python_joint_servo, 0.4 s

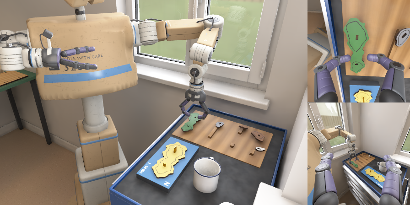R joints 53 36 -25 143 -53 -2 -165, 280 -6 394, 12 99 -7, 99 -12 -8, 126, tips 0 -74 146, 0 74 147. L joints 113 75 -130 129 -72 -7 2, 250 419 43, 0 0 -100, 75 66 0, 37, tips 0 27 130, 0 -26 131. Torso joints 638. Base. Camera 1065 -91 649, -82 31 -49, 36 93 0
right.servo_j([0.931, 0.625, -0.432, 2.504, -0.922, -0.028, -2.881])
right.gripper.move(0.126)
right.move_thumb(0.000, -0.074, 0.146)
right.move_index(0.000, 0.074, 0.147)
left.servo_j([1.979, 1.307, -2.275, 2.251, -1.261, -0.114, 0.040])
left.gripper.move(0.037)
left.move_thumb(0.000, 0.027, 0.130)
left.move_index(0.000, -0.026, 0.131)
torso.move(0.638)
base.move(0.000, 0.000, 0.000)

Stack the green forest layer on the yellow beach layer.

left.servo_j([1.974, 1.291, -2.270, 2.254, -1.256, -0.113, 0.058])
